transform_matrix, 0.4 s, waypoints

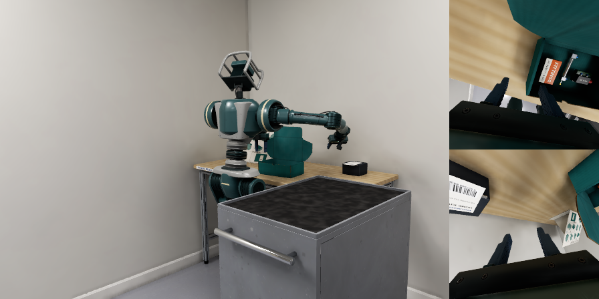R 592 -305 188, 54 59 -60, -74 68 1, 52. L 403 142 154, -1 1 -100, 3 -100 -1, 62. Base. Camera -1576 -1408 533, 71 69 -14, 69 -72 -3
right matrix: -0.413 -0.737 0.535 0.592 -0.440 0.676 0.591 -0.305 -0.798 0.008 -0.603 0.188; gripper: 0.052
left matrix: 0.999 0.033 -0.006 0.403 0.033 -0.999 0.005 0.142 -0.006 -0.005 -1.000 0.154; gripper: 0.062
base: 0.000 0.000 0.000

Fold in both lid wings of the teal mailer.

right matrix: -0.413 -0.737 0.535 0.593 -0.440 0.676 0.591 -0.304 -0.797 0.008 -0.603 0.188
left matrix: 0.999 0.033 -0.006 0.403 0.033 -0.999 0.004 0.142 -0.006 -0.004 -1.000 0.154
base: -0.011 0.046 -0.100
